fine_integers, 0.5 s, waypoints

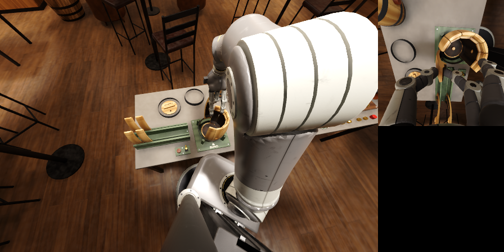R 446 277 346, 0 0 -100, -78 -62 0, 9, tips 0 -18 175, 30 95 176, 0 14 177, -30 101 175. Base. Camera -7 185 918, 37 20 -91, 47 -88 0
44588,27750,34565,28250,-13679,15,887,0,-1773,17544,3034,9488,17646,0,1444,17747,-3034,10102,17454,0,0,0

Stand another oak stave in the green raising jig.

45562,26610,31389,28369,-13703,7,0,0,-359,16988,3034,9476,17655,0,-737,16794,-3034,10732,17003,-20,0,0
